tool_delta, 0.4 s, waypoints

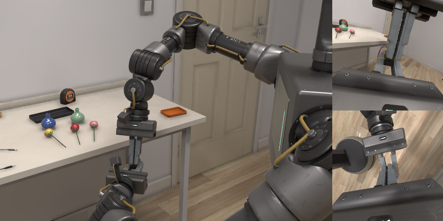R -83 539 1001, -5 96 -27, -98 0 19, 4. L -82 573 1030, 19 0 98, 98 0 -19, 20. Camera 608, 1 35 93, 100 -2 0

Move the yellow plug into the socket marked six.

R500500499500499500496 L503500500500500500489
